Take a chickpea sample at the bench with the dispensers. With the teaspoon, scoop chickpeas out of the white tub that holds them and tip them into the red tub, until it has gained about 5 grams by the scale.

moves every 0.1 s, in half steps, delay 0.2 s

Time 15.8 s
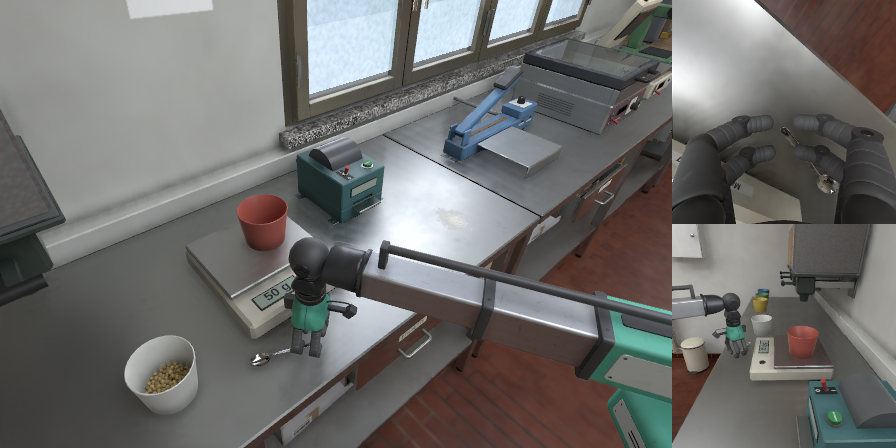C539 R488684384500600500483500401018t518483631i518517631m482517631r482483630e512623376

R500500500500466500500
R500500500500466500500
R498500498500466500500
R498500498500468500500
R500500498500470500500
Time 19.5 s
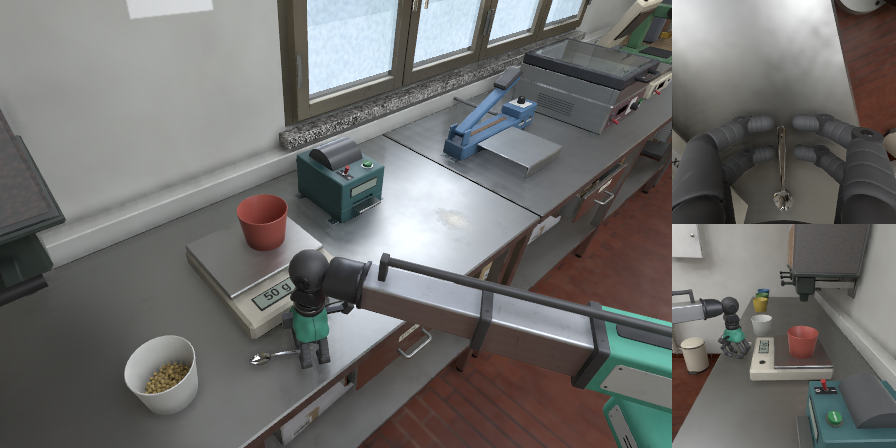C539 R486689381497600499530500405017t518483630i518517630m482517630r482483630e512627373

R491500497499500504500
hold
Rt500500501i500501501
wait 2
Rt500504500i500496500m500495500r500505500
hold
Rt500504500i500495500
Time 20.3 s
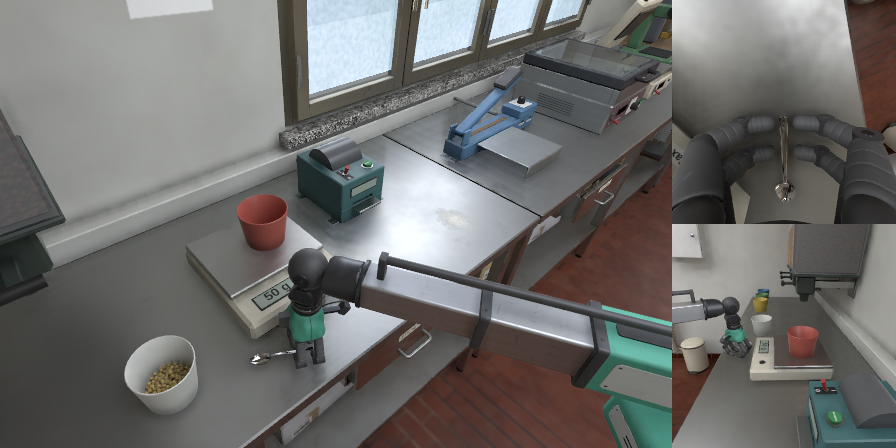C539 R484689381493600498530500404016t518484630i518517630m482517630r482483630e511627374

Rt500503500i500496500m500495500r500505500
Ri500496500m500495500r500505500
Rt500503500i500496500m500495500
Rt500503501i500496501m500495500r500505500
Rt500503501i500496501m500501500r500499500
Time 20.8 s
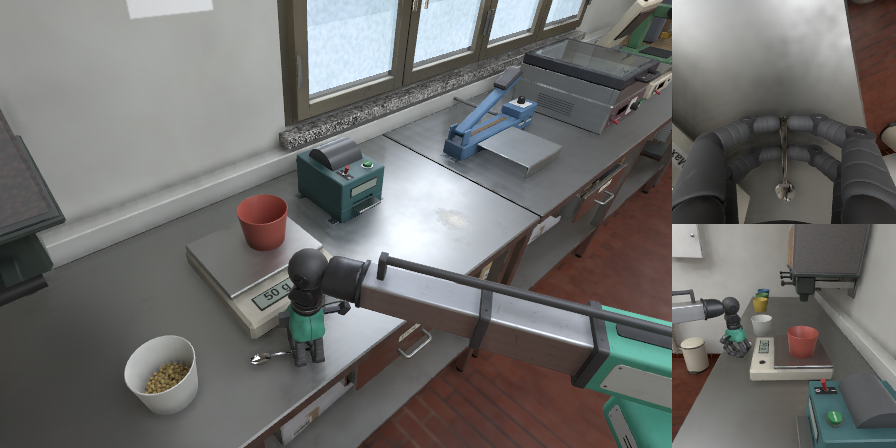C539 R484689381493600498530500404005t518489630i518510630m482510631r482490631e511627374

Rt500500499i500498499m500498498r500502498
Rt500502498i500495497m500494496r500506496
hold
Rm500495498r500505498
hold
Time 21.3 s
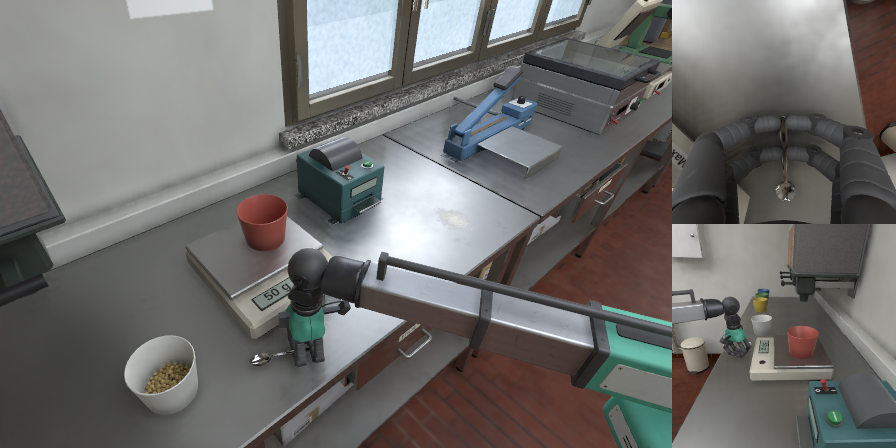C539 R484689381494600498530500404004t518490630i518510630m482509630r482491630e511627374

hold
R500498500
R500488500e500488500
R500474500e500474500
R500460500e500462500
R500450500t500504498i500494497m500494497r500507497e500456500
R500440500t500504497i500493495m500493496r500508496e502456500
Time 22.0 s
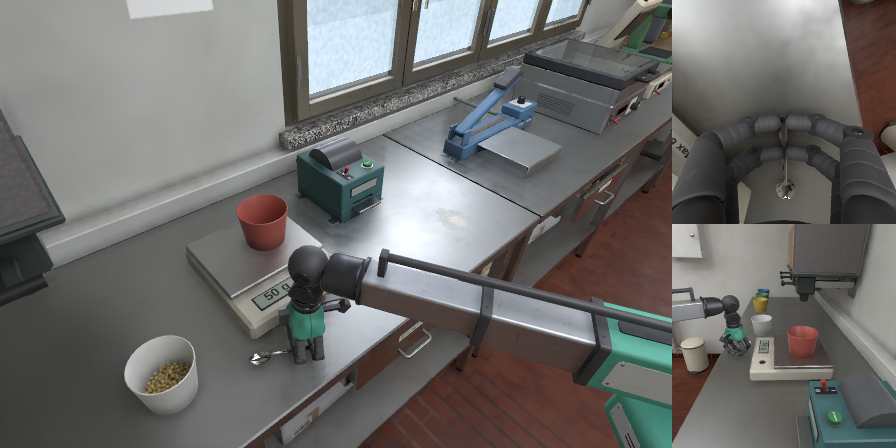C539 R484685381493600498530500404004t518490630i518509630m482509630r482491631e511622374

R500444500e502456500
R500444500t500505497i500491495m500491495r500509495e500456500
R500442500e500456500
R500442500t500506497i500490494m500490494r500510494e500456500
R500444500e500456500
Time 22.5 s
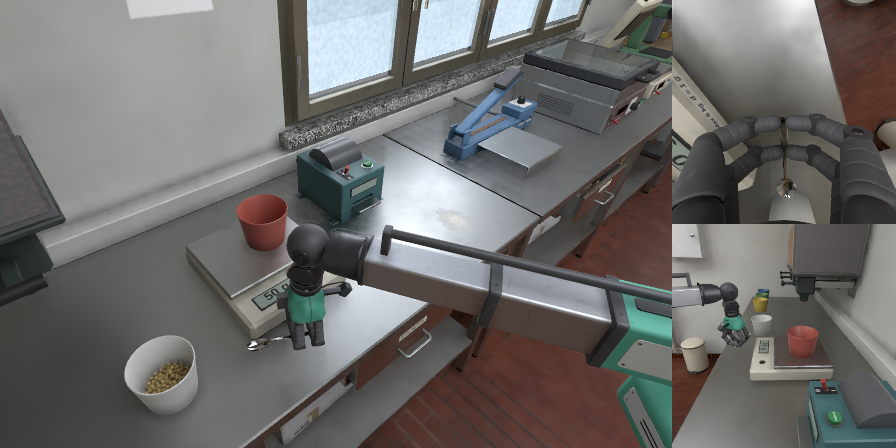C539 R484674381493600498530500404004t518490630i518510630m482509631r482491631e511612374

R500444500e500456500
R500444500e500456500
R500446500e500456500
R500452500e498456500
R500464500e498464500
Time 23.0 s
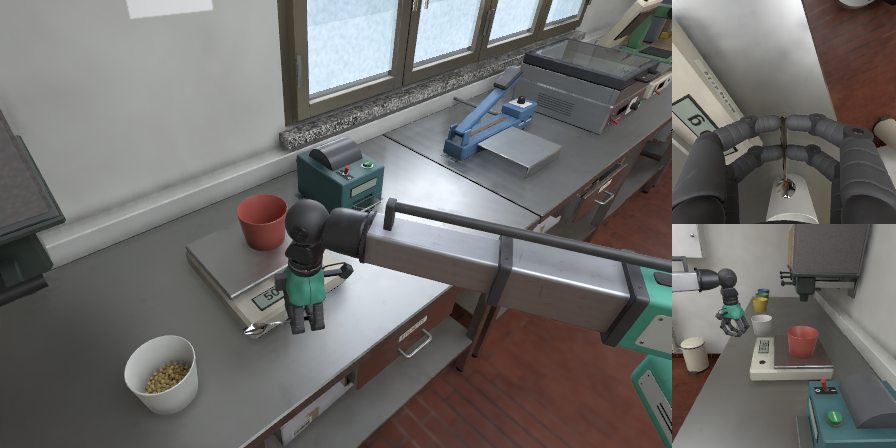C539 R484661381493600498530500404004t518490630i518510630m482509631r482491631e511600374

R500482500e498482500
hold
hold
R497502496500504500500
R497500492502508498500
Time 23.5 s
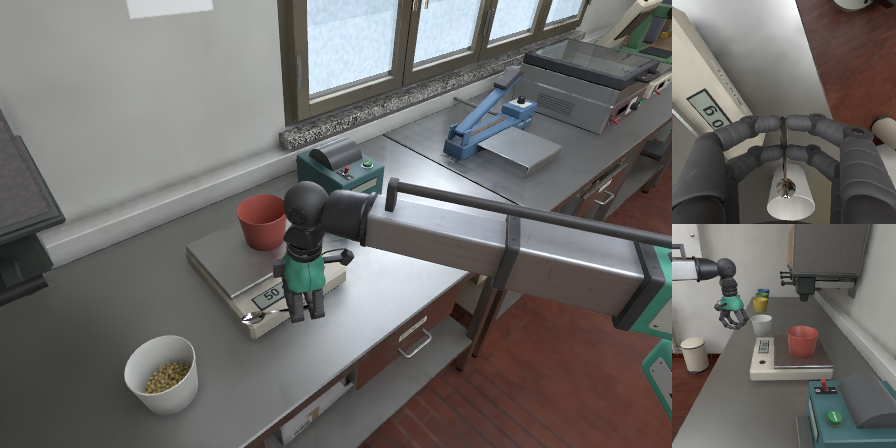C539 R484654381493600498530500404004t518490630i518510630m482509631r482491631e511592374

R493500483501514494500
R489500473501520492500
R484502468502526489500
R482500465502530487500
R477500459502532487500
